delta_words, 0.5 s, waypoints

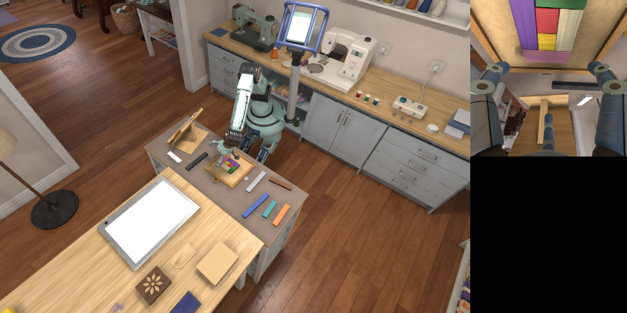R -90 1185 957, -34 90 29, -89 -21 -40, 134, tips 0 -75 147, 65 38 147, -65 38 147. Base. Camera 2126, 0 79 62, 100 0 0

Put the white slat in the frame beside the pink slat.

R left 92 down 5 near 7 tipnear 5 ccw 7 tipright 6 close 35t500514500i481489500m518490500
